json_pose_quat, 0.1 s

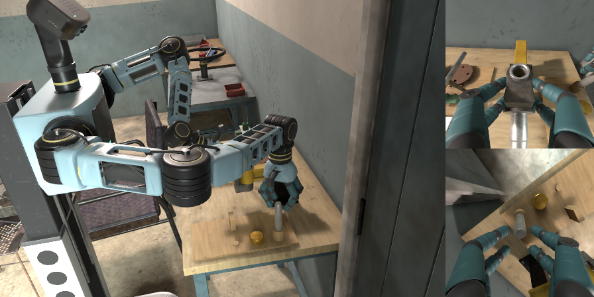R 563 -173 126, 0 0 -100, -80 60 0, 31, tips 19 -23 131, 19 24 131, -19 23 131, -19 -24 131. L 485 11 152, 79 0 -61, 0 -100 0, 31, tips 18 23 130, 19 -24 131, -19 -25 131, -19 24 131. Base. Camera 325 -910 715, 11 87 -47, 98 -17 -9
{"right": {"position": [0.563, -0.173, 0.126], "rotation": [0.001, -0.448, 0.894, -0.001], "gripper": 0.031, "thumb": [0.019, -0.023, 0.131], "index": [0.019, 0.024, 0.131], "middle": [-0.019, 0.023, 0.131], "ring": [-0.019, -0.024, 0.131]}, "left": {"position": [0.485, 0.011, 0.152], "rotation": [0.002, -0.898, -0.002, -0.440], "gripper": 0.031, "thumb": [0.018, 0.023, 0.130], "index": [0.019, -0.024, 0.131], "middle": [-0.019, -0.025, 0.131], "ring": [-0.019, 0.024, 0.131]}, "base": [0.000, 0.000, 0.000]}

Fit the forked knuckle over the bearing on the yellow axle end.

{"right": {"position": [0.562, -0.173, 0.127], "gripper": 0.032, "thumb": [0.019, -0.024, 0.132], "index": [0.019, 0.024, 0.132], "ring": [-0.019, -0.025, 0.130]}, "left": {"position": [0.482, 0.011, 0.155], "rotation": [0.002, -0.899, -0.001, -0.438], "gripper": 0.016, "thumb": [0.018, -0.001, 0.121], "index": [0.019, 0.014, 0.111], "middle": [-0.019, 0.015, 0.110], "ring": [-0.019, -0.014, 0.111]}}
